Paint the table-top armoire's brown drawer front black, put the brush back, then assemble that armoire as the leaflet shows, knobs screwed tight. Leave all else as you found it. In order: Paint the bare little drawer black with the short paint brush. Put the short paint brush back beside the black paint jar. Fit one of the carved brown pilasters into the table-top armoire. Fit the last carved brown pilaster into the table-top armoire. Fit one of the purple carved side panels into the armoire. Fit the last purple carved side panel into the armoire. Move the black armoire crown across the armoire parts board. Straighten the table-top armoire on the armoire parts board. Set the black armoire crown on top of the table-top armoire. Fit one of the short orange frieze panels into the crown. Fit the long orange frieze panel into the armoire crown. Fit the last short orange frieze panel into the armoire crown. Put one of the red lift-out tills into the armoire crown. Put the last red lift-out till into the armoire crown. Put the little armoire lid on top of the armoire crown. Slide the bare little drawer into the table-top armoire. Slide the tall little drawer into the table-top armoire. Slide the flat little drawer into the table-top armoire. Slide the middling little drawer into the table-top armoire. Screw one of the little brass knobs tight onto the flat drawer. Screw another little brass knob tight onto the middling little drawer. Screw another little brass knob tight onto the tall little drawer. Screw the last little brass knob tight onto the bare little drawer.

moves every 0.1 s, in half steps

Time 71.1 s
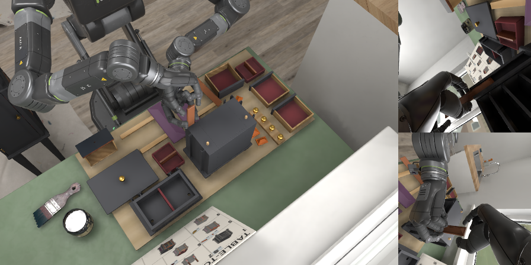C565 R496704364534582454580500560020t515522624i515571626m506544574r490540566l479539560e394700373 L495723364559503419581496559020t515471624i524436625m506437625r490459558l479461553e530732479

hold
hold
hold
R501498498t500505500i500495500
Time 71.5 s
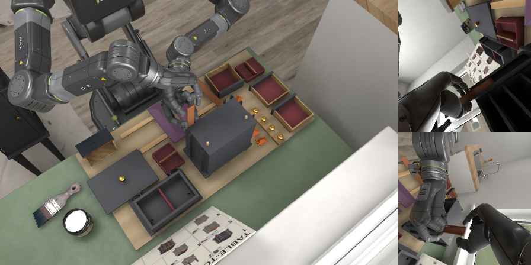C565 R495704364534582454580500560020t515522624i515571626m506544574r490540566l479539560e394700373 L495723364559503419581496559020t515471624i524436625m506437625r490459558l479461553e530732479

R502498497
Rt500505500i500494500
Rt500505500i500494500
Rt500504500i500494500
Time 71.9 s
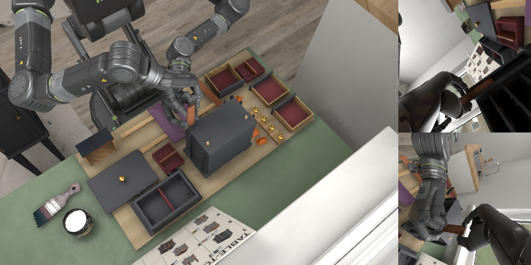C565 R496704363534582454580500560012t515528625i515565626m506544574r490540566l479539560e395700373 L495723364559503419581496559020t515471624i524436625m506437625r490459558l479461553e530732479

Rt500505500i500496500
Rt500503499i500495499r500500499
Rt500508498i501491497m500500497r500500497l500500498
Rt501508497
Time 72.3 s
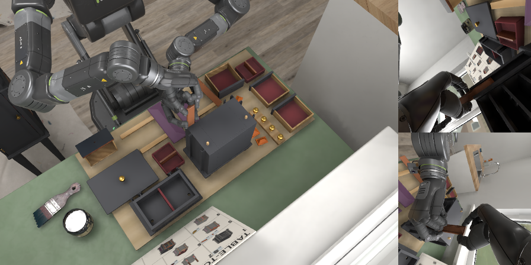C565 R496704363534582454580500560010t515528625i515564626m506544574r490540565l479539559e395700373 L495723364559503419581496559020t515471624i524436625m506437625r490459558l479461553e530732479

Rt501511497i502489497m500500497r500500497l501500497
Rm500500497r500500497
Rt500508498i501493498m500500497l501501498 Lt500495499i500503499m500502499
Rt500505499i501494499m500500497r500500497l500500498 Lt499500500i500501500m500501500
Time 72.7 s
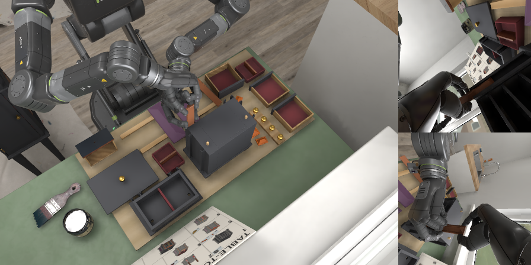C565 R496704363534582454580500560009t515529624i515563626m506544570r491540562l479540556e395700373 L495723364559503419581496559020t515471624i524436625m506437625r490459558l479461553e530732479

Rt500506499m500500497r499501498l500500498 Lt500501500i500499500m500499500
Rl500500499 Lt500502500i500498500m500498500
Rm500500499 Lt500502500i500497500m500497500
Lt500503500i500497500m500497500
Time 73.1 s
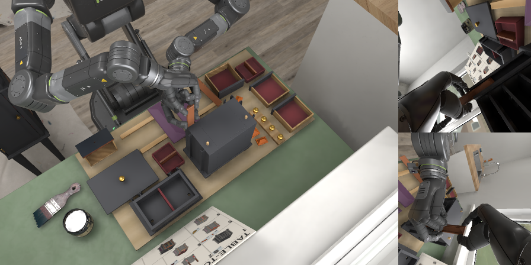C565 R496704363534582454580500560010t515529625i516563626m506544567r490541560l479540554e395700373 L495723364559503419581496559024t515474624i524434625m506434625r490459558l479461553e530732479

Lt500505500i500494500m500494500r500500502l500500502
Ll500500503
Lm500496500r500501506l500501503
hold
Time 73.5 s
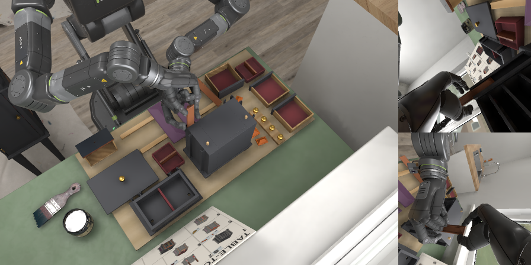C565 R496704363534582454580500560010t515528625i516563626m506544567r490541560l479540554e395700373 L495723364559503419581496559035t515478624i524428625m507429625r491460560l479461556e530732479

Ll500500502
Lr500500502l500500502
Lr500500502
Ll500500502
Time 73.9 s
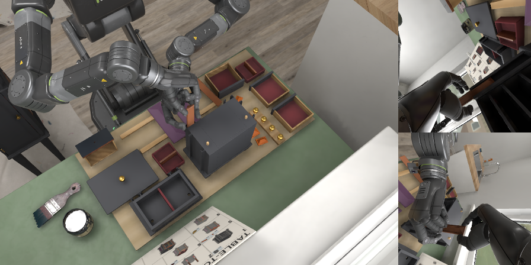C565 R496704363534582454580500560010t515528625i516563626m506544567r490541560l479540554e395700373 L495723364559503419581496559035t515478624i524428625m507428625r491460565l479462558e530732479

L492498514
L479498532
L468504546e501512516
L465514549500500500500
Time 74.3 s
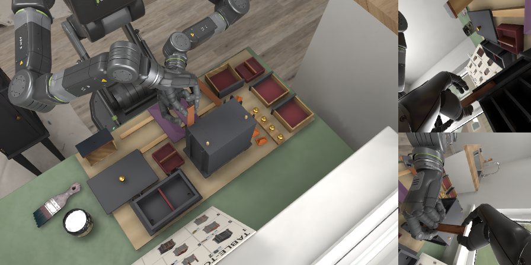C565 R496704363534582454580500560010t515528625i516563626m506544567r490541560l479540554e395700373 L491723369559503419581496559035t515478624i524428625m507428625r491460566l479461559e530734481

R500510503 L469518544
R500534503 L476514532
R499556502 L486508519
R499564502 L494502508
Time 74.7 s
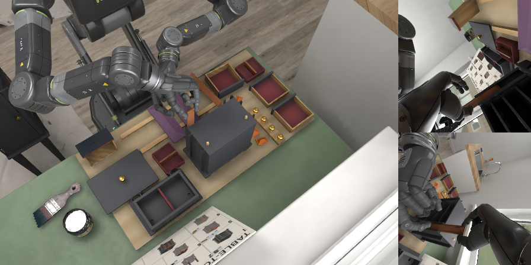C565 R496710364534582454580500560010t515528625i516563626m506544567r490541560l479540554e393703373 L486726376559503419581496559035t515478624i524428625m507428625r491460566l479461559e529738485

R499562502
R500554503
R500540503
R499528504
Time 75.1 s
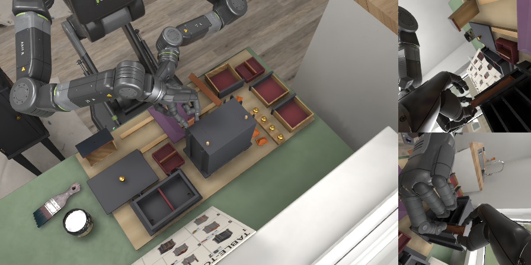C565 R496722363534582454580500560010t515528625i516563626m506544567r490541560l479540554e391710374 L486727376559504419581496559035t515478624i524428625m507428625r491460566l479461559e529738485

R498518503
hold
hold
Rt502507498i501493498m500500501
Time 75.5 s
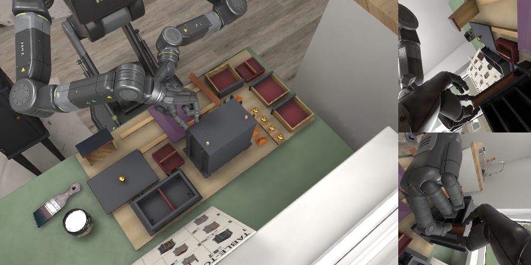C565 R496724364535582454580500560010t515528625i515563626m506544567r490541560l479540554e390711374 L486727376559503419581496559035t515478624i524428625m507428625r491460566l479461559e529738485

Rt502508498i501492498
Rt502507498i501494498m500500499 L500500503t500503500i500497500m500497500
Rt500502500i500498500m500500499 L504518511497494508500t500508500i500492500m500491500
Rt499499500i500501500 L510536520495488516500t500514500i500487500m500486500
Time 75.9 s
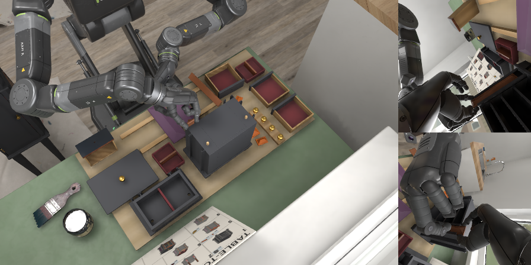C565 R496724364535582454580500560010t515528624i515563626m507544567r490541560l479540554e390711374 L487728377560504420580498560041t515481624i524425625m507425625r491460566l479461559e528740486

Rt500498500i500501500 L514548531491480528500t500517500i500483500m500483500
Rt500498500i500503500 L518548539487474538500t500514500i500486500m500487500
Rt500498500i500503500 L522548547485468544500m500492500
R500498503t500495500i500508500m500500502r500500501l500500501 L524540551486466545500
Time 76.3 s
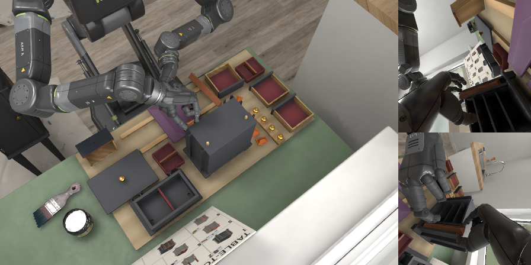C565 R496724364535582454580500560013t515526625i515564626m507544567r490541560l479540554e390711374 L491739385571515431566522572075t515498624i524407626m507408625r491460566l479461559e517756496

R499476504t500495500i500511500r500500502l500500502 L524532551488464546500e435554546
R498450506t500497500i500510500m500500502r500499504l500499503 L528528549488464546500
R496428509i500503500m500500502r500499504 L528522546491464546500
R495420516t500501500i500498500m500500505l501499503 L529520545492464547500
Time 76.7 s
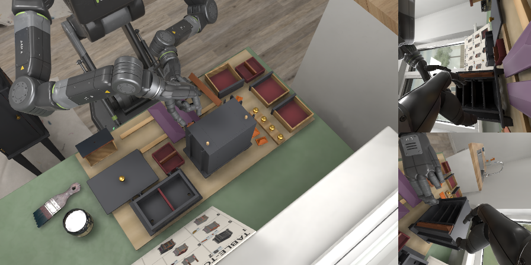C565 R495716364534582454580500560023t515521625i515574626m507544569r490540563l478539557e392707373 L497746395577536448534545582078t515499624i524407626m507407625r491460566l479461559e504765505

R507416530m500500505r500500502 L530516543495464546500
R522418544e538446499 L530516543498466546500e458516503
R533424550 L531516541499466547500e490502490
R533432545502502501500r500500501 L531512539501466548500e521490478
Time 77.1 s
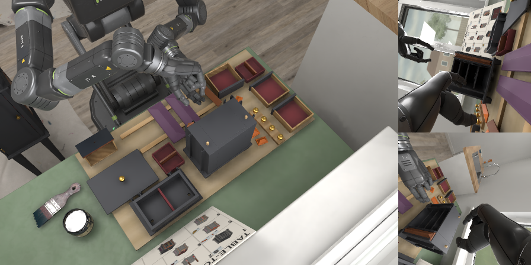C565 R499699372534582454580500560021t515522625i515572626m507544574r490540565l479539559e399697373 L503751404571561466496552585078t515499624i524407626m507407625r491460566l479461559e496769507

R526448535 L532510534504466548500e532482471
R518466526 L532510534508468549500e532482471
R508484513 L532510534510468550500e521486473
R502492507 L530510533510470550500e501494473
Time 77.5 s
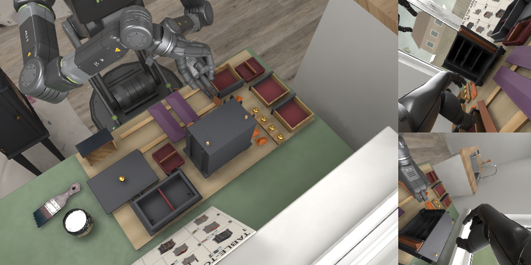C565 R503692377533583454580500559021t515522625i515572626m507544574r490540566l479539559e405691375 L510755412551585484459540582078t515499624i524407626m507407625r491460566l479461559e502765501

L528508529511472548500e485498471
L528510526514472548500
L525510524512476544500
L523510520511480538500
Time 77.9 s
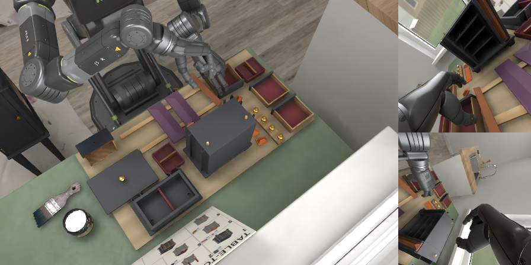C565 R503692377533582454580500559021t515522625i515572626m507544574r490540566l479539559e405691375 L514758418520598499434515574078t515499624i524407626m507407625r491460566l479461559e498765496

L516508515509486527500
L510508510507490518500
hold
L500500503500498503500
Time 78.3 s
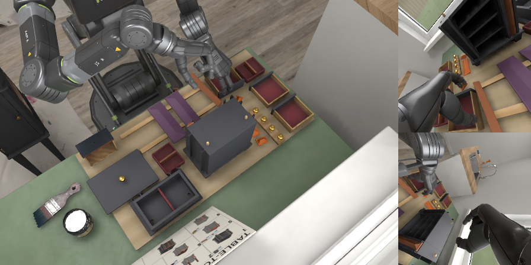C565 R503692377534582454580500559021t515522625i515572626m507544574r490540566l479539559e405691375 L516760420505600505427501569078t515499624i524407626m507407625r491460566l479461559e497765493

hold
hold
hold
L500518503
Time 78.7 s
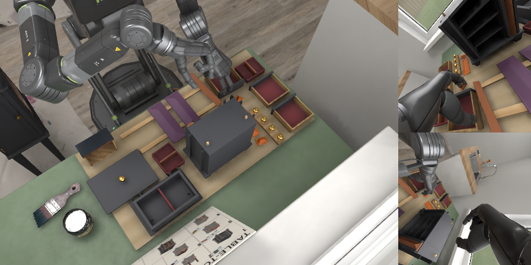C565 R503692377534582454580500559021t515522625i515572626m507544574r490540566l479539559e405691375 L516760420505600505427500569078t515499624i524407626m507407625r491460566l479461559e497765493

L500536503500498500500e508506529
L499540502e522502534
L499530502e528498529
L499526502e522498524
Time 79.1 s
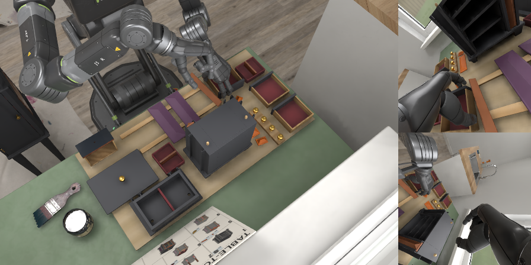C565 R503692377534582454580500559021t515522625i515572626m507544574r490540566l479539559e405691375 L516768420505600505427500568078t515499624i524407626m507407625r491460566l479461559e500765498

L499522502497500500500e516500519
L494514498492500507500e505502516
L489506494488500513500e506502515
L490498493483500520500e512500521
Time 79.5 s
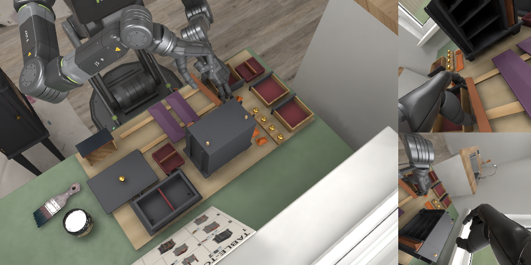C565 R503692377534582454580500559021t515522625i515572626m507544574r490540566l479539559e405691375 L515771419500600501427500568078t514499624i524407626m507407625r491460566l479461559e502765502

L492498494478500523500e503504525
R499498502 L494498495479500522500e492508524
L494500498485500516500e488508519
L496498499493500510500
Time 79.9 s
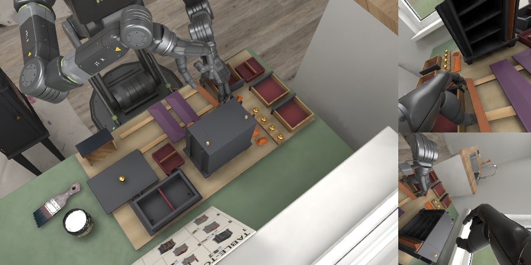C565 R503692377533582454580500559021t515522625i515572626m507544574r490540566l479539559e405691375 L513771418486598487427498568078t514499624i524407626m507407625r491460566l479461559e502766507

hold
hold
L500498500
hold
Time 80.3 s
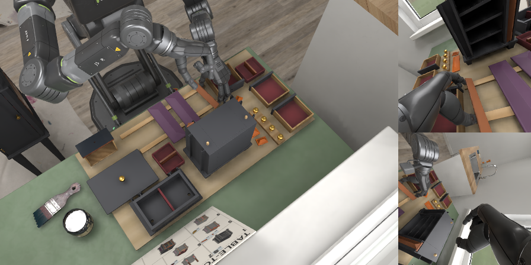C565 R503692377533582454580500559021t515522625i515572626m507544574r490540566l479539559e405691375 L513771417484598487427497568078t514499624i524407626m507407625r491460566l479461559e502767507

hold
hold
L499496502491500508500
L497494500484500515500
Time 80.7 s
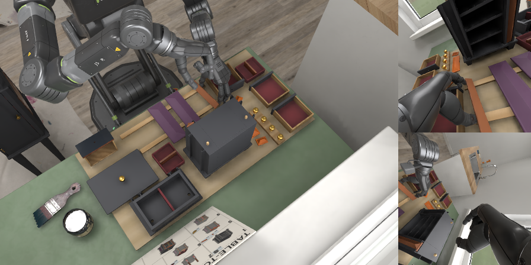C565 R503692377533582454580500559021t515522625i515572626m507544574r490540566l479539559e405691375 L513771417482597485427497568078t514499624i524407626m507407625r491460566l479461559e501767508

L496492499482500517500
L494490498488500513500
L492490494493500510500
L490490493496500505500
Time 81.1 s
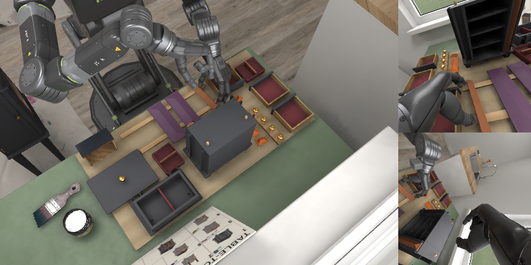C565 R503692377533582454580500559021t515522625i515572626m507544574r490540566l479539559e405691375 L512770416472593476427496568078t514499624i524407626m507407625r491460566l479461559e499768510

L490490493
L489492492
L486494489e506496489
L484494488501500498500e513494490
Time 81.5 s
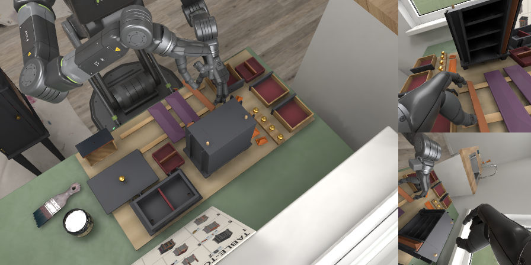C565 R503692377533582454580500559021t515522625i515572626m507544574r490540566l479539559e405691375 L509768414472593475427496568078t514499624i524407626m507407625r491460566l479461559e499768508

L482496487502500497500e515492486
L481494486504500495500e513492482
L482484487507500490500e514488468
L482470487511500488500e525478457
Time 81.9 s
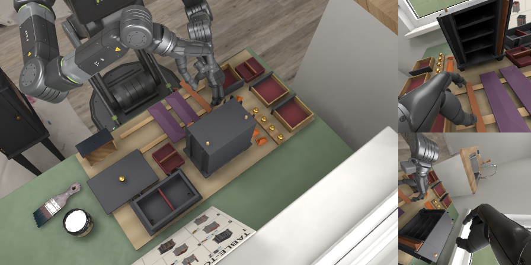C565 R503692377533582454580500559021t515522625i515572626m507544574r490540566l479539559e405691375 L506767411475594478427497568078t514499624i524407626m507407625r491460566l479461559e502766504

L487462490512500487500e539470452
L494464495512500487500e534472455
L496478499507500490500e516482472
L497488500504500495500e504492488
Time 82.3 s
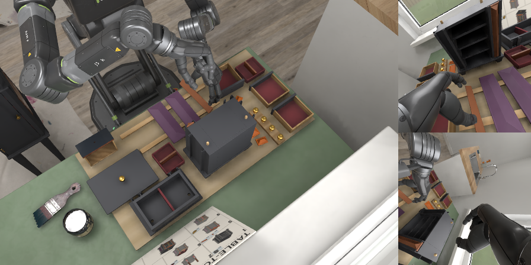C565 R503692377533582454580500559021t515522625i515572626m507544574r490540566l479539559e405691375 L504761410484598486427498568078t514499624i524407626m507407625r491460566l479461559e508761495

hold
hold
hold
Rt500498500i500502500 L523508510496504502500
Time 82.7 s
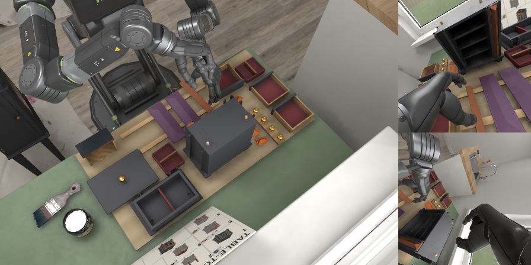C565 R503692377534582454580500559021t515522625i515572626m507544574r490540566l479539559e405691375 L504761410485598486427498568078t514499624i524407626m507407625r491460566l479461559e508760495

Rt500492500i500507500 L543516520493506502500
L544510528498502499500
L531498529506498492500
L516494525512496491500
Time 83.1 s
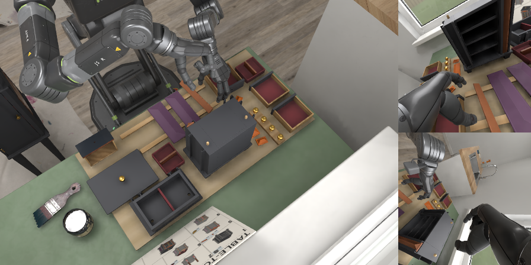C565 R503692377533582454580500559031t515515625i515578626m507544574r490540566l479539559e405691375 L512763414485598486428499569078t514499624i524407626m507407625r491460566l479461559e511761502

L507500520510494493500
L500518513
L498534506
L497538500499500502500
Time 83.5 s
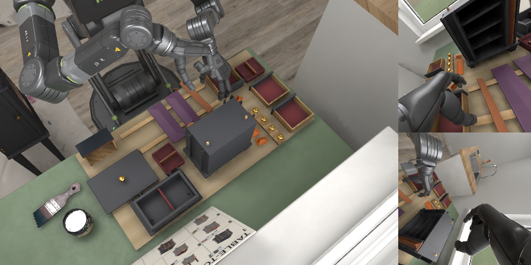C565 R503692377533582454580500559032t515514625i515579626m507544574r490540566l479539559e405691375 L514766417489599490426498567078t515499624i524407626m507407625r491460566l479461559e511761504

R499502504 L497532500
R496528515507504498500 L499518502
R495556526518508493500
R495580536533514490500
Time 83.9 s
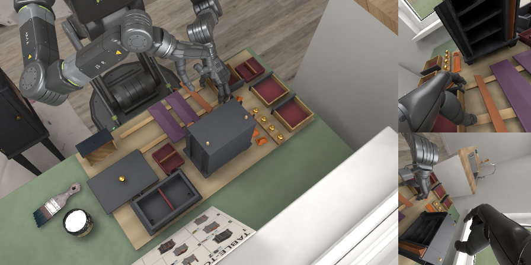C565 R503698380534584458582495557032t515514625i515579626m507544574r490540566l479539559e403696374 L513771417488599490426498567078t515499624i524407626m507407625r491460566l479461559e510762507

R496588542544518488500
R495596546551522486500
R495596546551524486500
R495598546551526489500
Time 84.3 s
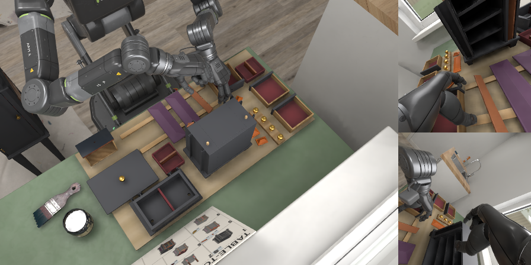C565 R503718390538591483588470538032t515514625i515579626m507544574r490540566l479539559e396715376 L513771417488599490426498567078t515499624i524407626m507407625r491460566l479461559e510762507

R495598546550528490500
R495602549550528490500
R494602548549528492500
R495600544548528493500
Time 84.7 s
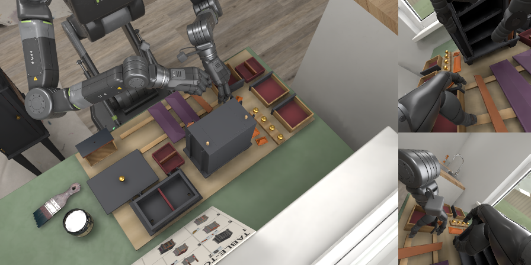C565 R502739400544590508590456506032t515514625i515579626m507544574r490540566l479539559e388736384 L513771417488599490426498567078t515499624i524407626m507407625r491460566l479461559e510762507

R494598541546528495500
R496584532538524496500
R498568523527518498500
R498554513513510500500
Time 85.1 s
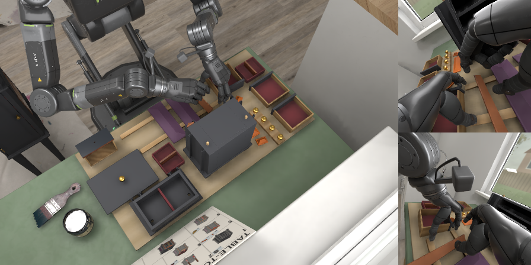C565 R502757408549584524587455478032t515514625i515579626m507544574r490540566l479539559e382751397 L513771417488599490426498567078t515499624i524407626m507407625r491460566l479461559e510762507

R498546506504504501500
R499542502502502501500 L500498500
R500534500
R499520502
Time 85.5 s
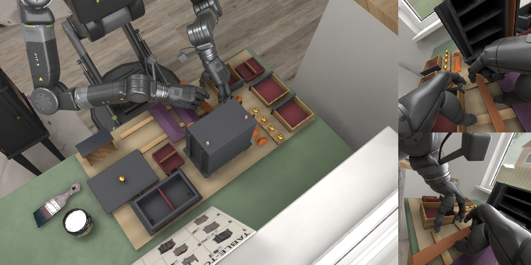C565 R502767408549583525586457475032t515514625i515579626m507544574r490540566l479539559e380754401 L513771417488599490426498567078t515499624i524407626m507407625r491460566l479461559e510762507

R499504502
hold
hold
hold
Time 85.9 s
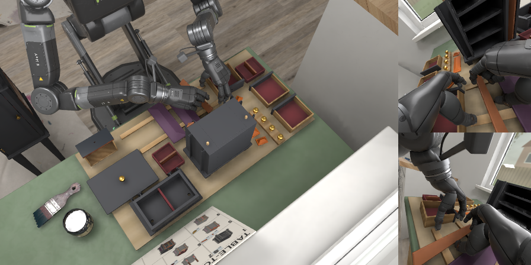C565 R501767409549583525586456475032t515514625i515579626m507544574r490540566l479539559e380754401 L513771417488599490426498567078t515499624i524407626m507407625r491460566l479461559e510762507

hold
hold
R498498499
hold
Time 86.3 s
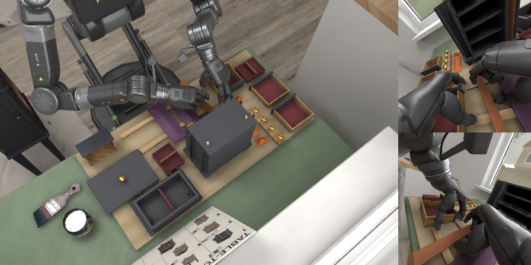C565 R501767408549583525586456475032t515514625i515579626m507544574r490540566l479539559e380754401 L513771417488599490426498567078t515499624i524407626m507407625r491460566l479461559e510762507

hold
hold
R500510503
R504518505
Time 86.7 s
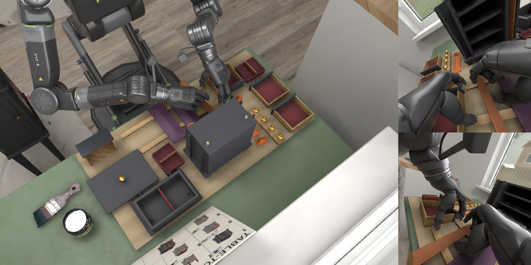C565 R502768408549583525586456475032t515514625i515579626m507544574r490540566l479539559e380754401 L513771417488599490426498567078t515499624i524407626m507407625r491460566l479461559e510762507

R508516509
R512506511
R514502515
R515502516
